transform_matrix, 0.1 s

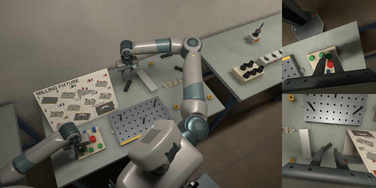R 600 -300 159, 0 0 -100, 33 94 0, 42. L 420 168 79, 0 0 -100, 43 90 0, 27. Base. Camera -5 166 1136, 39 -39 -83, -66 -75 4
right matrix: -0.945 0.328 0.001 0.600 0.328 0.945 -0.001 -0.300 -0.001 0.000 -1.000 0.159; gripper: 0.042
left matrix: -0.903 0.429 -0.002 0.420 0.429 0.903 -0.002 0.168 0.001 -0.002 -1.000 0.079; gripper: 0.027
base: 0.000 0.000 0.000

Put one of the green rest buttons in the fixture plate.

right matrix: -0.945 0.328 0.001 0.601 0.328 0.945 0.001 -0.300 0.000 0.001 -1.000 0.158
left matrix: -0.903 0.430 -0.004 0.414 0.430 0.903 0.001 0.098 0.004 -0.001 -1.000 0.088; gripper: 0.017
